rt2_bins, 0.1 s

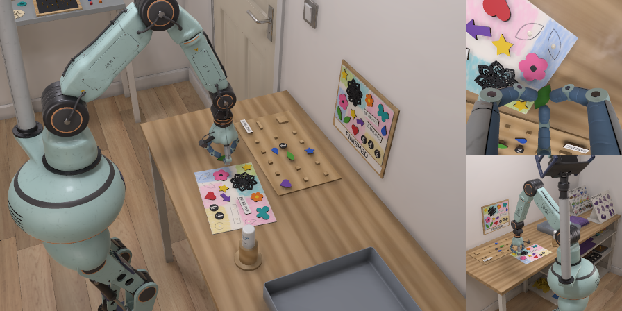R 412 -152 848, 0 0 -100, 40 92 0, 21, tips 0 -20 133, 16 9 132, -15 9 132. Base. Camera -369 -1191 1968, 47 60 -65, 78 -62 -1

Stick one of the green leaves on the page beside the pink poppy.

0 122 129 127 128 128 142 244 128 128 128 128 128 128 128 128 128 128 128 128
